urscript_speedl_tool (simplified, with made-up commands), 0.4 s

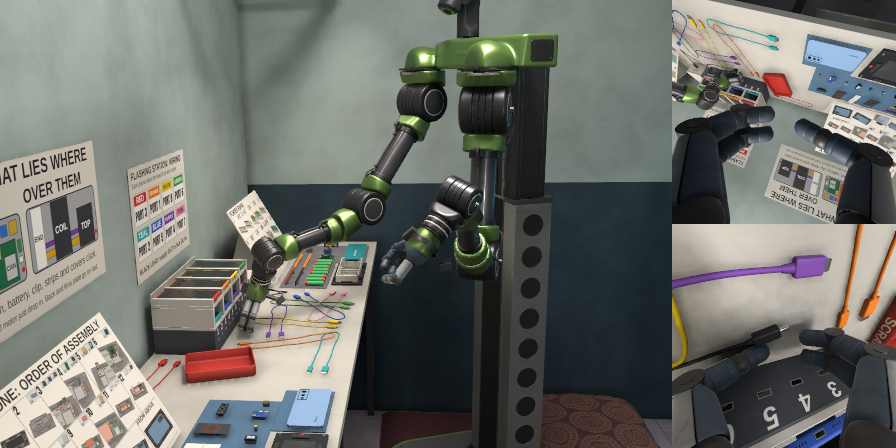R -278 726 1810, -31 88 -35, 9 -34 -94, 29, tips 0 -23 129, 12 23 131, -12 23 131. L 92 444 1400, -66 68 32, -18 26 -95, 20, tips 0 19 129, 12 -17 130, -12 -17 130. Base. Camera 735, -1 23 97, 100 3 0

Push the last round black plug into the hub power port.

right: speedl(in_tool([0.040, 0.006, -0.012, 0.00, 0.00, 0.00]), a=5)
right: rq_move(193)
right: set_thumb([0.000, -0.003, 0.000])
right: set_index([0.000, 0.000, 0.000])
right: set_middle([0.000, 0.000, 0.000])
left: speedl(in_tool([0.000, 0.000, 0.000, 0.00, 0.00, 0.00]), a=5)
left: rq_move(214)
left: set_thumb([0.000, 0.000, 0.000])
left: set_index([0.000, 0.000, 0.000])
left: set_middle([0.000, 0.000, 0.000])
set_base([0.000, 0.000, 0.000])
